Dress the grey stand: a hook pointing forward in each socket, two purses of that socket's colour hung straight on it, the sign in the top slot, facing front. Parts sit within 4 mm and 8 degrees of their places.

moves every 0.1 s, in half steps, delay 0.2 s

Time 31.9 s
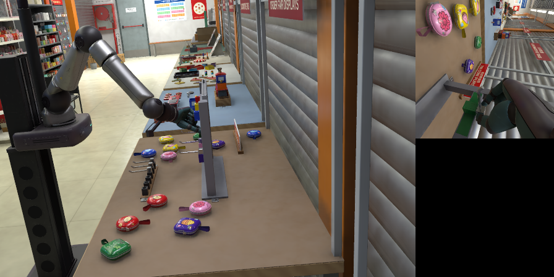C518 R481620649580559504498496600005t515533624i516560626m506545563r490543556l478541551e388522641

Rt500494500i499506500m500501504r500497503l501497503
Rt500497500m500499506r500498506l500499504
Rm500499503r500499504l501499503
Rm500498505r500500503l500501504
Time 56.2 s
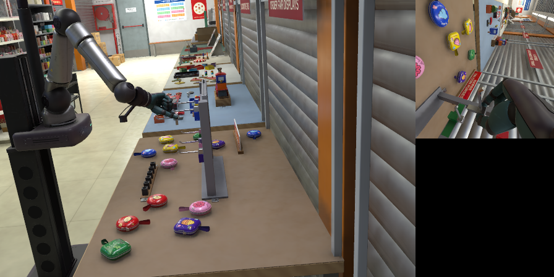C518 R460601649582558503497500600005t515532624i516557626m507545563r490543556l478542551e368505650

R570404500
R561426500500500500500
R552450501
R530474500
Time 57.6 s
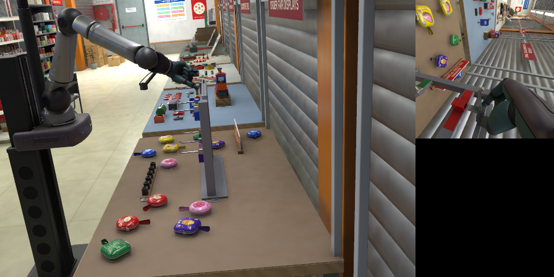C518 R481575649580559503497499600005t515532624i516558626m507545563r490543556l478542551e371505654

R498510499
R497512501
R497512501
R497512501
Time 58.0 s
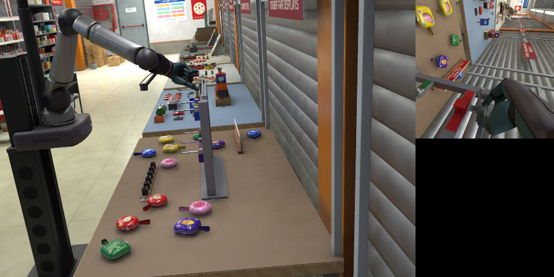C518 R482577649580560502498499600005t515532624i516558626m507545563r490543556l478542551e371505653

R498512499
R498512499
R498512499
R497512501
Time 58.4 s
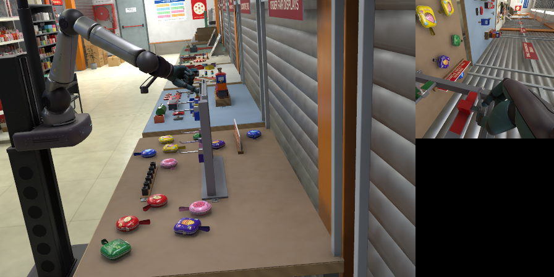C518 R482579649580560502498499600005t515532624i516558626m507545563r490543556l478542551e372506653

R497512501t501512497i502489497
R497510501t500505499i501495499
Rt500499500i500501500
Rt500497500i499502499
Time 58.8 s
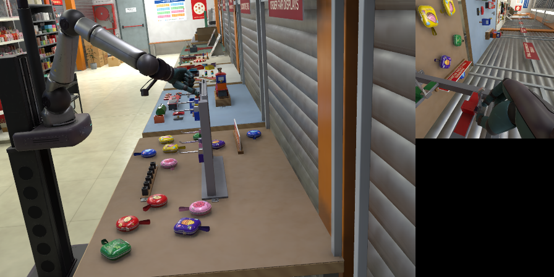C518 R482582649580560502498499600005t515532624i516558626m507545563r490543556l478542551e373506652

Rt500495500i499504499
Rt500493500i499509500m500498503r500498504l500499503
Rt500496500i499508500m500499503r500499503
Rt500499500i500505500m500499507r500498507l501498506
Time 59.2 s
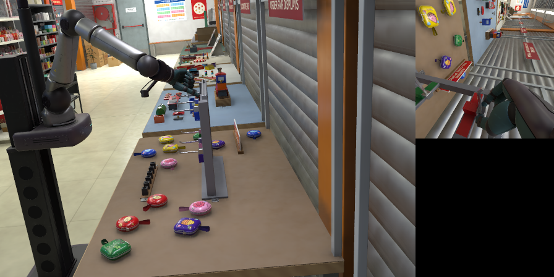C518 R482582649580560502498499600009t515529624i516560625m507545563r490543556l478542551e373507652

Rt500502500i500501500m500500504l500499503
Rr500500504l500500503
Rt500501500m500499504r500500502l500500502
Rr500500502
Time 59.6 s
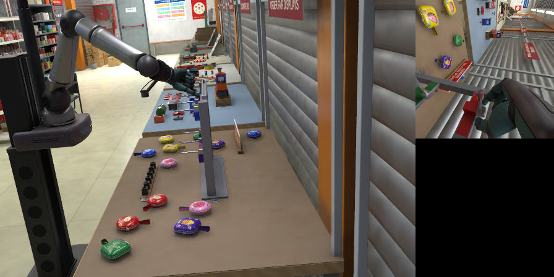C518 R482582649580560502498499600016t515525624i515568625m507544569r490541563l478540556e373507652

hold
Rm499500502r500500502l501500501
R496498500t500497500i500503500m499501502
R481486498t500485500i500515500
R461472498500502500500t500473500i500526500m500501501l500499501
